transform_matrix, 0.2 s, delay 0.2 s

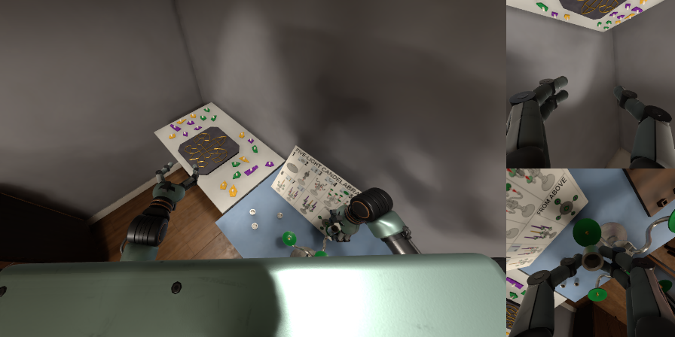R 263 -304 1031, -3 2 -100, -100 -4 3, 19, tips 0 -18 144, 12 19 146, -12 18 146. L 450 243 1176, 96 -8 -25, 13 98 17, 68, tips 0 43 146, 12 -41 147, -12 -42 147. Base. Camera 120 -2 1683, 54 -1 -84, -2 -100 0
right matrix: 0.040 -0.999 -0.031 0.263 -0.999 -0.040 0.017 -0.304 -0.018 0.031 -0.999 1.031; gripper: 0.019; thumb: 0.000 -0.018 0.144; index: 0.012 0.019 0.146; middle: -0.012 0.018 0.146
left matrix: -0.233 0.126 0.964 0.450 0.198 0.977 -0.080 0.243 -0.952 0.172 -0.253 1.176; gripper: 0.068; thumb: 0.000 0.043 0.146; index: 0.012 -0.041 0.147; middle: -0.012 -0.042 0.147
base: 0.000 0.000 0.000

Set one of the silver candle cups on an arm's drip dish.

right matrix: 0.164 -0.986 -0.026 0.263 -0.986 -0.164 0.020 -0.303 -0.024 0.023 -0.999 1.030; gripper: 0.004; thumb: 0.000 0.001 0.136; index: 0.012 0.001 0.139; middle: -0.012 0.003 0.141
left matrix: -0.233 0.126 0.964 0.450 0.198 0.977 -0.080 0.243 -0.952 0.172 -0.252 1.176; thumb: 0.000 0.044 0.146
